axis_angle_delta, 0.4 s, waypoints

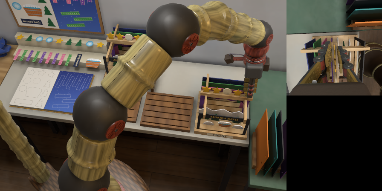R 687 -91 182, 6 -9 -99, -83 -55 0, 13. Base. Camera -62 -368 1172, 39 45 -81, 70 -71 -6

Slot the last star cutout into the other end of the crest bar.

position: -1.8 -1.3 6.1; gripper: 4.0
base: 0.0 0.0 0.0
